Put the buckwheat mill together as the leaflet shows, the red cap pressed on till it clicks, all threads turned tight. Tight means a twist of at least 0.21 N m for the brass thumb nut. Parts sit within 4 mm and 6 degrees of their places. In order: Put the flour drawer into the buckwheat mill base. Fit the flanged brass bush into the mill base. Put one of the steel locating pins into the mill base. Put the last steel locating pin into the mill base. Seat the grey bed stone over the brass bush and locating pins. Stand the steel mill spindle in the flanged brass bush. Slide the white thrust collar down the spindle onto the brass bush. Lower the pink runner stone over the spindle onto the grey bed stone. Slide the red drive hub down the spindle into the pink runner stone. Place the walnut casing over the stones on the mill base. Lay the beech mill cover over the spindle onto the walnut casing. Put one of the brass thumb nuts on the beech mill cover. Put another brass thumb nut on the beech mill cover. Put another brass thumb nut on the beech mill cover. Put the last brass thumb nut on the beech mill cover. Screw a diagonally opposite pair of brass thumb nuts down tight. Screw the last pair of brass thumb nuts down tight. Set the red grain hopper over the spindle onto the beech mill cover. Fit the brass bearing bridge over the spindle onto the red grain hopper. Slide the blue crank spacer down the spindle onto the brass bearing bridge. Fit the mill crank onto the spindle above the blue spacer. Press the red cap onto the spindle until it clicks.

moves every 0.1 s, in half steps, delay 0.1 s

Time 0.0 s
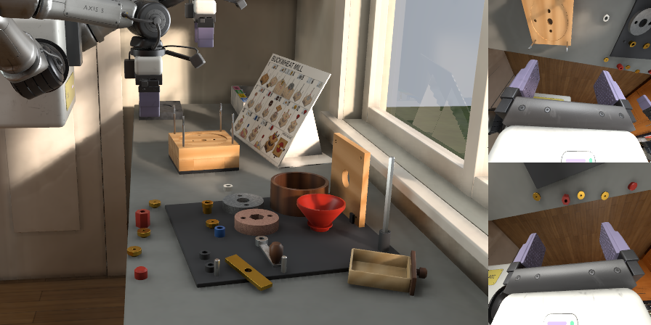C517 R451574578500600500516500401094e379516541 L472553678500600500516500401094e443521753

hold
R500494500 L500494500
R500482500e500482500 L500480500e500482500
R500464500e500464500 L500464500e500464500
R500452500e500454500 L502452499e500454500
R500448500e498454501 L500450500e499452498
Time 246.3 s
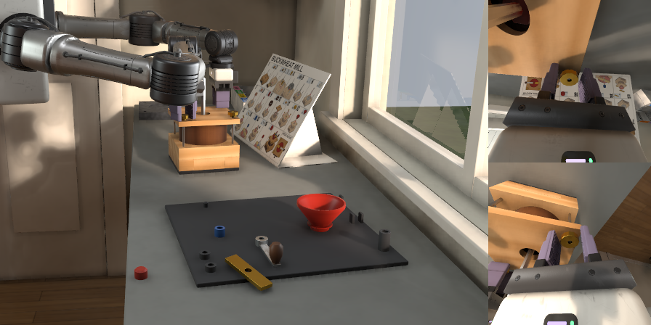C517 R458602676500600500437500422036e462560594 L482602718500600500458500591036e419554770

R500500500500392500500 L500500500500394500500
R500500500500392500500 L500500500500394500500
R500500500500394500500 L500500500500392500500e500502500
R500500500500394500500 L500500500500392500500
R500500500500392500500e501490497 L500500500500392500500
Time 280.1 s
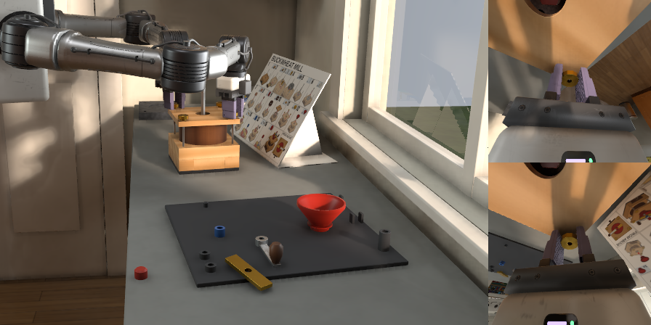C517 R491602686500600500567500574025e466557608 L449602708500600500411500455025e413554782

R500498500500608500500e501504502 L501500502500606500500
R500498500500606500500 L501500502500606500500e499492503
R500498500500606500500 L501500502500608500500
R500498500498608501500 L501500502500608500500
R499498498498608501500 L501500502500608500500
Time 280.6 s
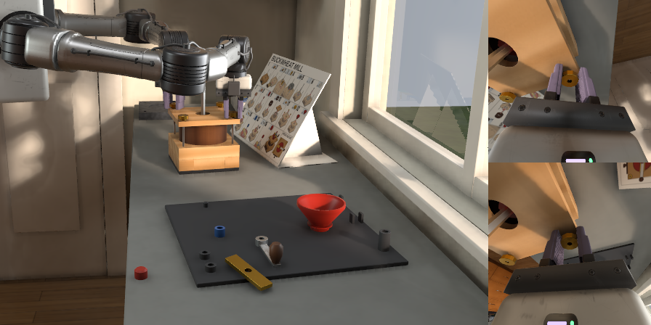C517 R492602686500600500599500486025e466559608 L449602708500600500413500550025e413552782

R499498498500608500500 L501500502500608500500
R499498498500608500500e501504502 L501500502500606500500
R497498499498606501500 L501500502500606500500e499492503
R498498501500606500500 L501498502500608500500
R498498501500600500500 L501498502500600500500
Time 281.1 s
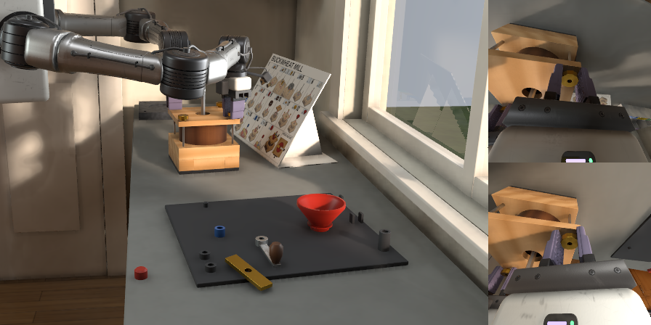C517 R492602685500600500543500410025e466560608 L449602709500600500493500600025e413551782

R498498501500564500500 L503498501500564500500
R498498501500524500500
hold
hold
R498498501500500500511 L500498500500500500511
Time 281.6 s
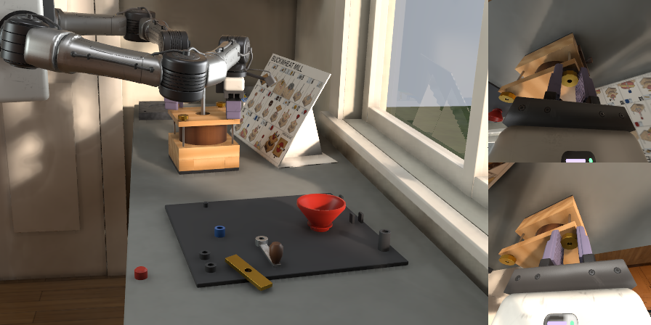C517 R492602685500600500506500400025e466561608 L449602709500600500531500595025e413551782

hold
hold
hold
hold
hold
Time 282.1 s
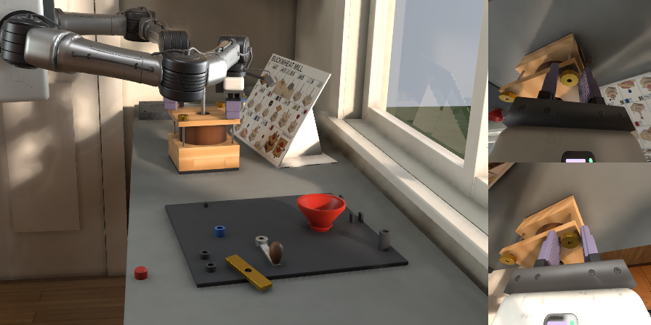C517 R491602686500600500506500400036e466561608 L449602709500600500531500595036e413551782

R500500500500492500500 L500500500500492500500
R500500500500456500500 L500500500500456500500
R500500500500416500500 L500500500500416500500
R500500500500396500500 L500502500500396500500
R500500500500394500500 L500502500500394500500e500504500
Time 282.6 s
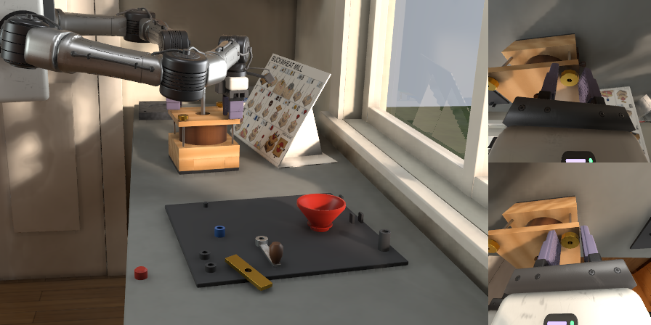C517 R491602686500600500553500415036e466561608 L449602709500600500481500598036e413552782

R500500500500392500500e502488499 L500500500500394500500
R500500500500392500500 L500500500500392500500
R502500499500392500500 L500500500500392500500
R499500498500394500500 L500500500500392500500
R500500500500394500500e502490499 L500500500500394500500e499502498
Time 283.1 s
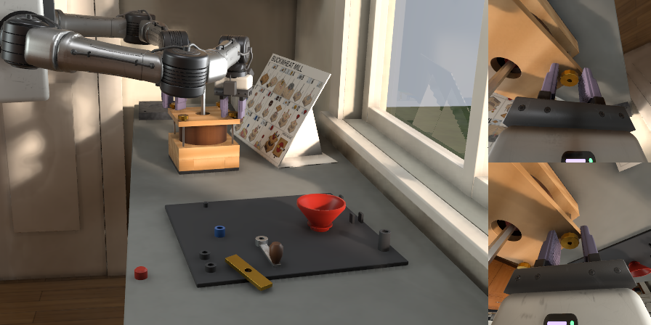C517 R491602685500600500600500497036e466559608 L449602709500600500408500539036e413554782

R500500500500392500500 L500500500500394500500
R500500500500392500500 L502500499500392500500
R500500500500394500500 L500500500500392500500
R500500500500394500500 L500500500500392500500
R500500500500392500500e502490499 L500500500500394500500e498502501
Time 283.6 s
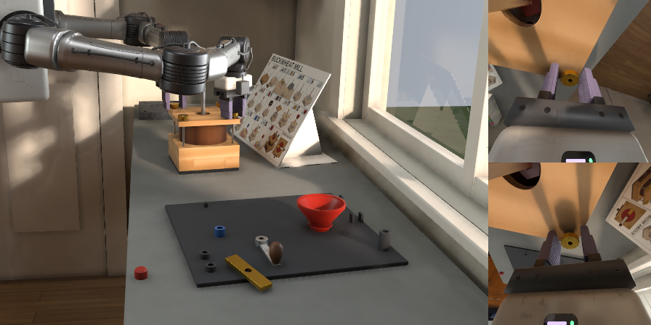C517 R491602685500600500558500582036e466558608 L449602709500600500417500445036e413556782

R500500500500392500500 L500500500500394500500
R500498500500394500500 L500498500500394500500
R500500500500394500500 L500500500498392501500
R500500500500392500500 L500500500500392500500e501506497
R500500500500392500500e501488497 L500502500501394502500
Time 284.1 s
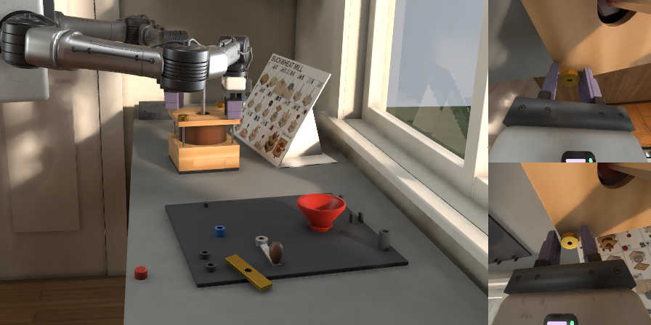C517 R491602685500600500464500593036e466556608 L449602709500600500500500400036e413558782

R500500500501400502500 L500500500500400500500
R500498500501438502500 L500500500500436500500
R500500500500476500500 L500500500500476500500
L500500500
R500500500500500500464 L500500500500500500464
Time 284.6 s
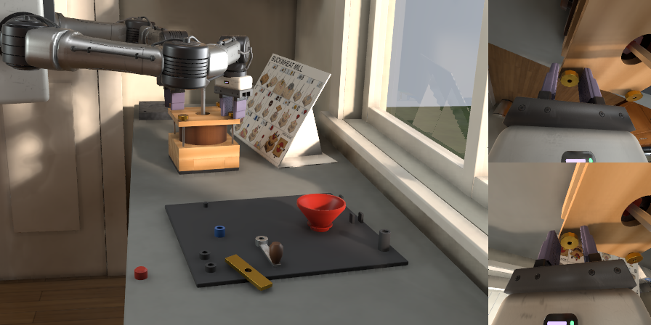C517 R491602685500600500425500566036e466555608 L449602709500600500546500411036e413559782

hold
hold
hold
hold
hold
hold
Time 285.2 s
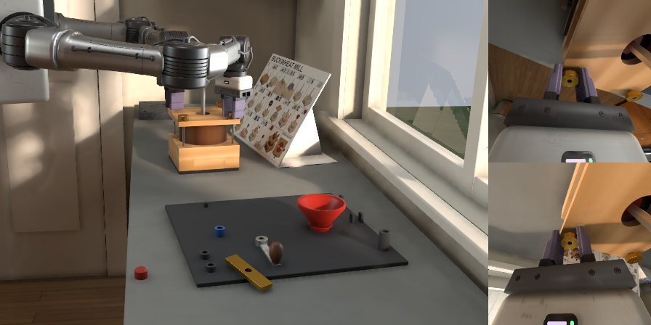C517 R491602685500600500425500566025e466555608 L449602709500600500546500411025e413559782

hold
R500500500500508500500 L500500500500508500500
R500500500500544500500 L500500500500544500500
R500500500500584500500 L500500500500584500500e499490503
R500500500500604500500 L500500500500604500500
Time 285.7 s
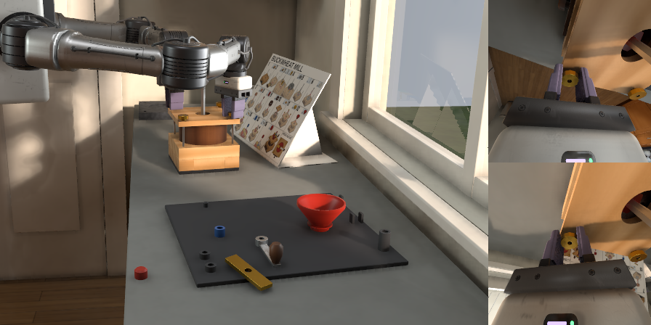C517 R491602685500600500441500580025e466555608 L449602709500600500526500403025e413558782

R500500500500606500500 L500500500500606500500
R500500500499606498500 L500500500500606500500
R500500500499608498500 L498500501500608500500e501486502
R500500500500608500500 L498500501500608500500
R500500500500606500500e500500500 L498498501500608500500
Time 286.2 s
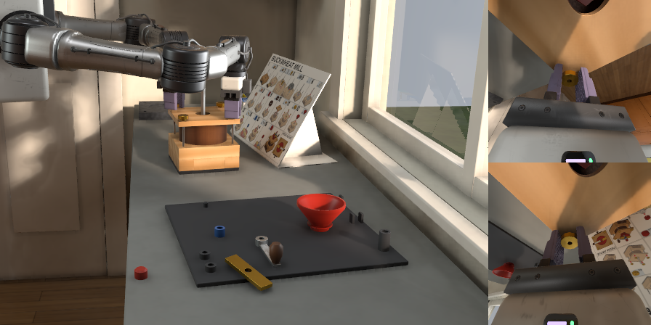C517 R491602685500600500534500594025e466557608 L449602708500600500434500425025e413555782

R500500500500606500500 L501498502498606501500
R500500500500608500500 L501498502498608501500
R500500500500608500500 L501498502500606500500
R500500500500608500500 L501498502500606500500
R500500500498608501500e500502500 L501498502500608500500e500488500
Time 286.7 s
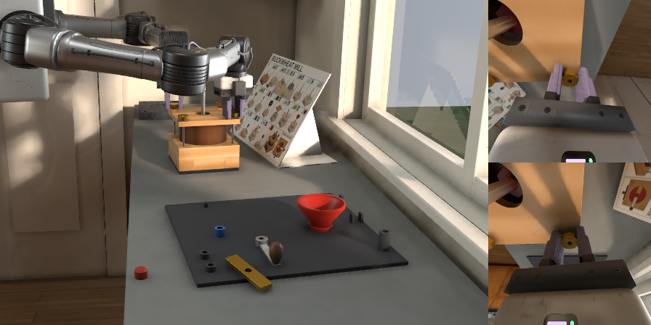C517 R491602686500600500597500524025e466559608 L449602708500600500401500512025e413554782

R500500500498608501500 L501498502500608500500
R500500500500606500500 L501498502500606500500
R499500498500606500500 L501498502500606500500
R499500498500606500500e500502500 L501498502500608500500
R498500501500608500500 L501498502500608500500
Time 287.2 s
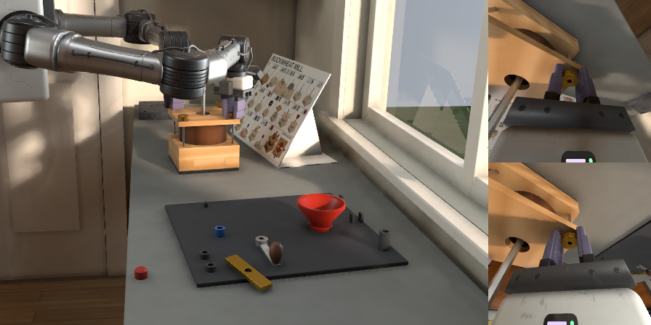C517 R492602686500600500574500433025e466560608 L449602708500600500455500589025e413553782

R498500501500608500500 L501498502500608500500e499490503
R498500501500600500500 L501498502500600500500
R498500501500564500500 L503498501500564500500
hold
hold
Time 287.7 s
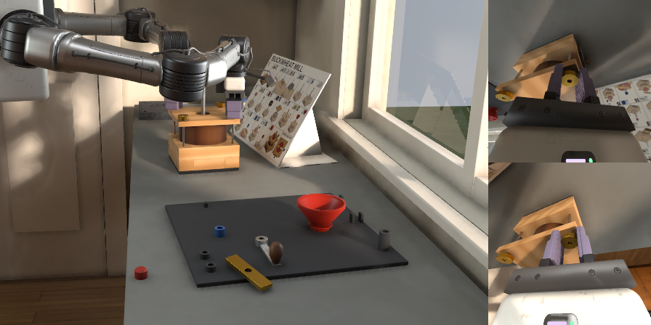C517 R492602685500600500506500400025e466561608 L449602709500600500531500595025e413552782

hold
R498500501500500500511 L502498499500500500511
hold
hold
hold
hold
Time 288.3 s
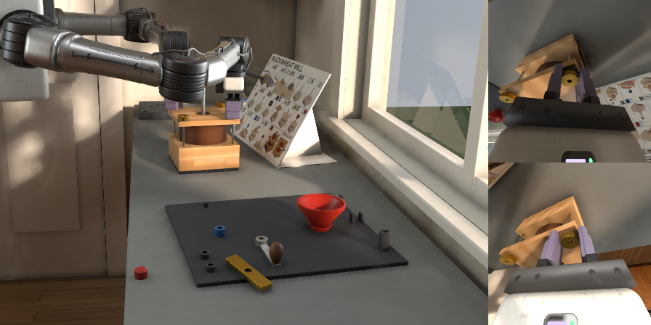C517 R491602686500600500505500400036e465561608 L449602709500600500531500595033e413552782

hold
R500500500500476500500 L498500501500476500500
R500500500500434500500 L498500501500434500500
R500498500500404500500 L500500500500404500500e499500503
R500498500500394500500e502490499 L500500500500394500500
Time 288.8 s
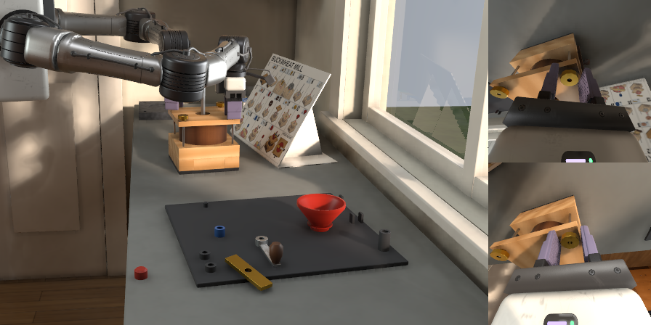C517 R491602686500600500536500407036e466561608 L449602709500600500501500600036e413552782

R500500500500394500500 L500500500500392500500
R502500499500392500500 L500500500500392500500
R500502500498392501500 L500502500500394500500
R500500500500392500500e502486499 L500500500500394500500
R500500500500394500500 L500500500500392500500
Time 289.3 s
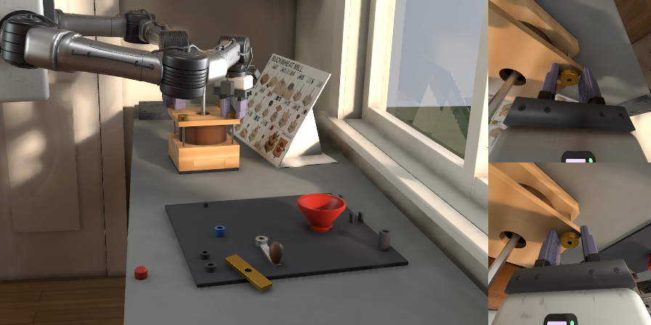C517 R491602685500600500595500469036e466560608 L449602709500600500423500564036e413553782

R501498497500394500500 L500500500500392500500e500500500
R498500501500392500500 L500500500500392500500
R498500501500392500500 L500498500500394500500
R500500500500394500500 L500500500500394500500
R502500499500394500500 L500500500500392500500
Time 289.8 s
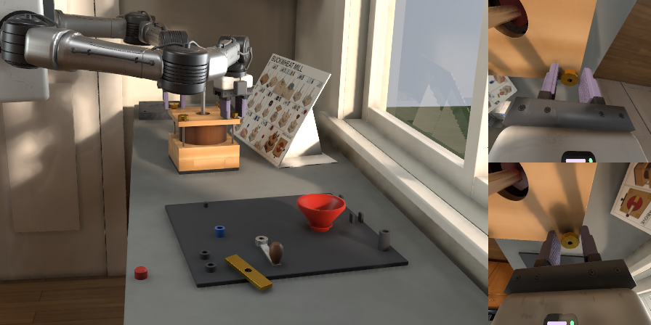C517 R491602685500600500572500569036e466557608 L449602709500600500407500462036e413555782

R500500500500392500500e501488497 L500500500500392500500
R500500500500392500500 L500500500500392500500e501504497
R500498500500394500500 L500500500500394500500
R501498502500394500500 L500500500500394500500
R500502500500392500500 L500502500500394500500
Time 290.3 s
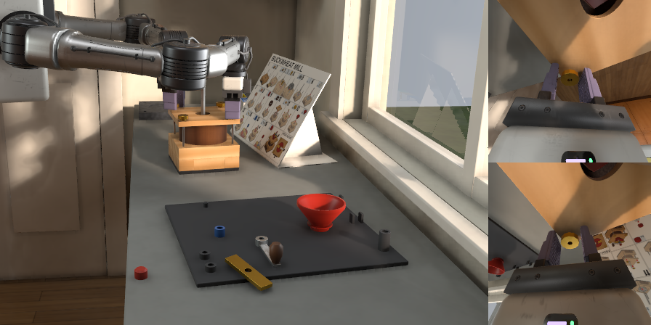C517 R491602685500600500483500599036e466555608 L449602709500600500480500402036e413557782

R500502500501392502500 L500500500500392500500e498508501
R500500500501416502500 L500500500498416501500
R500498500500458500500 L500500500500458500500
L500500500
L500500500500500500500
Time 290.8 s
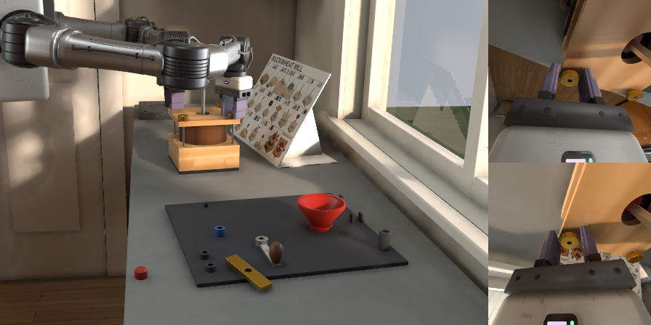C517 R491602686500600500425500566036e466555608 L449602709500600500546500411036e412559782

R500500500500502500464 L500500500498500501464
hold
R500500500500500500500
hold
hold
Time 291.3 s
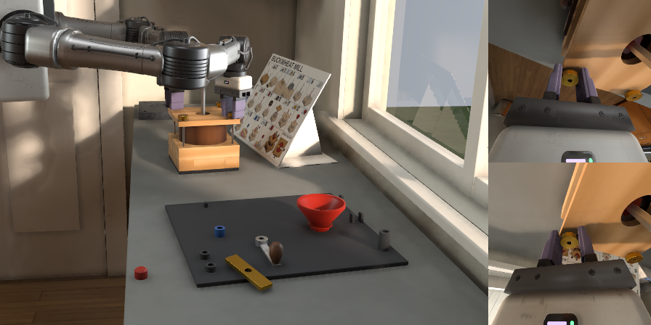C517 R491602685500600500425500566026e466555608 L449602709500600499546500411025e412559782

hold
R500500500500524500500 L500500500502524499500
R500500500500564500500 L500500500502566499500
R500500500500596500500 L500500500500596500500e501488502
R500500500500606500500 L500500500500606500500
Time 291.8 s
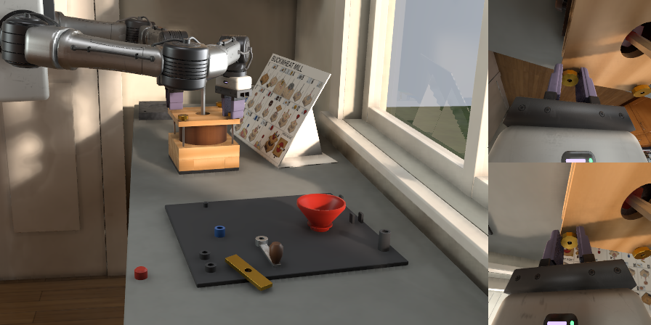C517 R491602685500600500448500586025e466556608 L449602709500600500517500401025e413558782

R500500500500608500500e501500502 L500500500500608500500
R500500500500608500500 L500500500500608500500
R500500500500608500500 L500500500500608500500
R500500500500606500500 L500500500500606500500e502488499
R500500500500606500500 L500500500500606500500
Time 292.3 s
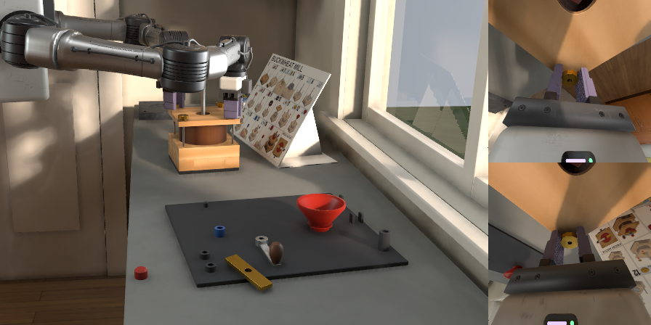C517 R491602685500600500543500590025e466557608 L449602708500600500427500431025e413556782

R500500500500608500500e500500500 L501500502500608500500
R500500500500608500500 L501498502500608500500
R500500500498608501500 L501498502500608500500
R500500500498606501500 L501498502500606500500
R500500500500606500500 L501498502498606501500e499492503
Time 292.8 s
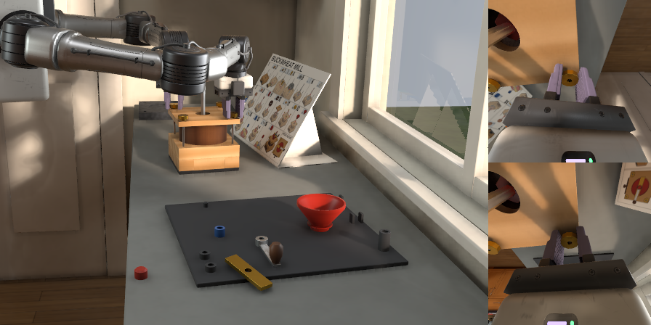C517 R491602686500600500599500515025e466559608 L449602708500600500403500522025e413554782

R500500500500608500500 L501498502498608501500
R500500500498608501500e499500498 L501498502500608500500
R500500500498608501500 L501498502500606500500
R500500500500608500500 L501498502500608500500
R498500501500606500500 L501498502500608500500e499488503
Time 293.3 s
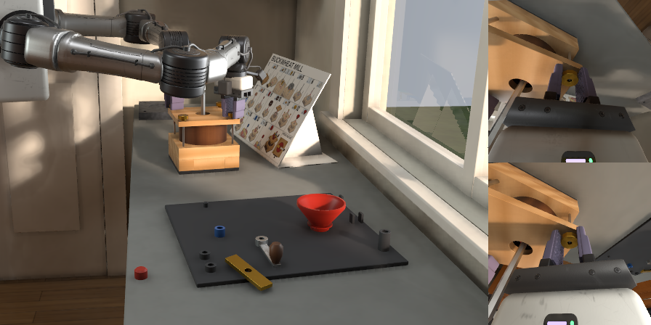C517 R492602685500600500567500426025e466560608 L449602708500600500464500593025e413553782

R498500501500606500500 L501498502500608500500
R498500501500584500500 L501498502500584500500
R498500501500542500500 L500498500500542500500
hold
hold
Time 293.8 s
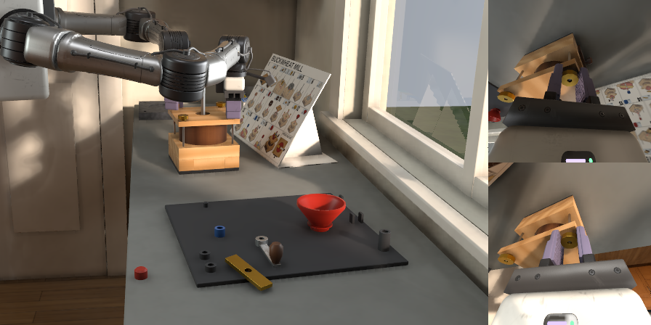C517 R492602685500600500506500400025e465561608 L449602709500600500531500595025e413551782

R498500501500500500500
hold
hold
L500496500
hold
hold
R498500501500498500511 L500496500500500500511
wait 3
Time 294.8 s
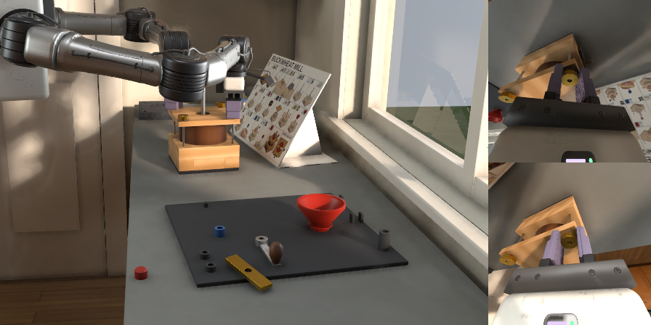C517 R492602685500600500506500400025e465561608 L449602709500600500531500595027e413551782

L500500500
hold
R502500499500476500500 L500502500500476500500
R502498499500434500500 L500500500500434500500
R500498500500404500500 L500500500500404500500e499502503
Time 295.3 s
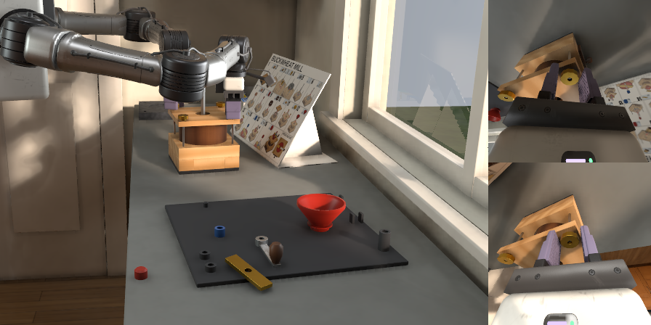C517 R491602686500600500512500401036e465561608 L449602708500600500525500597036e413551782

R500500500500394500500e503490501 L500500500500394500500
R500500500500394500500 L500500500500392500500
R500498500500394500500 L500498500500394500500
R500502500500392500500 L500502500500394500500
R500500500500392500500e502490499 L500500500500394500500
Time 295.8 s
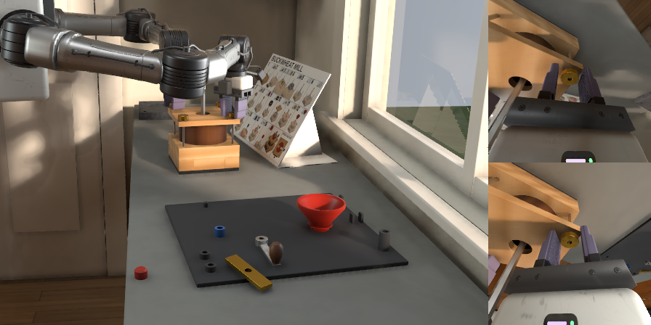C517 R491602685500600500591500459036e466559608 L449602709500600500430500571036e413553782

R500500500500394500500 L500500500500392500500e500502500
R500498500500394500500 L500500500500392500500
R500500500500392500500 L501500502500392500500
R500502500500392500500 L500500500500392500500
R500500500500392500500 L500500500501394502500e500502500
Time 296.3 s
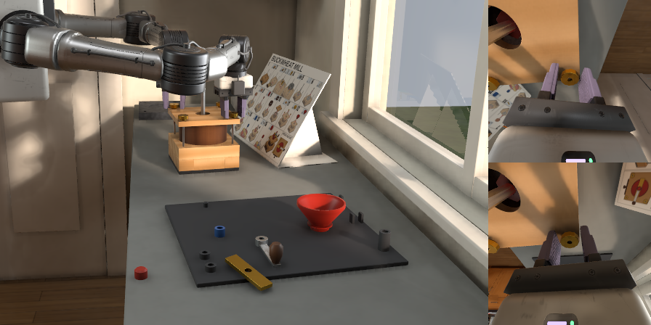C517 R491602685500600500585500553036e466558608 L449602709500600500402500481036e413555782

R500500500500392500500 L500500500501394502500
R500500500500392500500e501486497 L500500500500392500500
R500500500500394500500 L500500500500392500500
R500498500500394500500 L500500500500394500500
R500500500500394500500 L500500500500394500500
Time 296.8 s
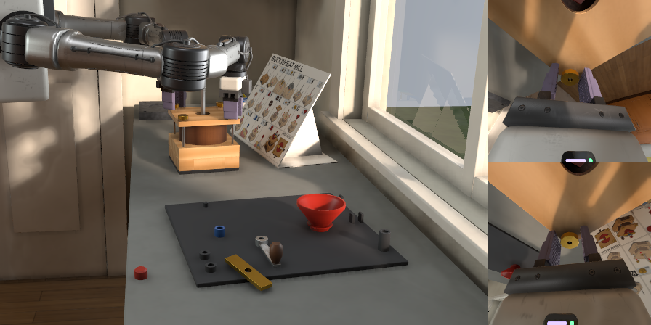C517 R491602685500600500503500600036e466556608 L449602709500600500461500408036e413557782

R500500500500394500500 L500500500500394500500e500502500
R500500500500392500500 L500500500500392500500
R500498500500416500500 L500500500500414500500
R500500500500458500500 L500500500500458500500
hold
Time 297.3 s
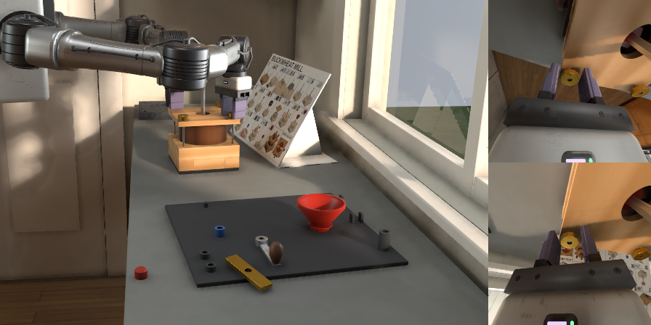C517 R491602685500600500426500568036e466556608 L449602709500600500545500411036e412558782

L500500500500500500500
R500500500500500500464 L500500500500500500464
hold
hold
hold
hold
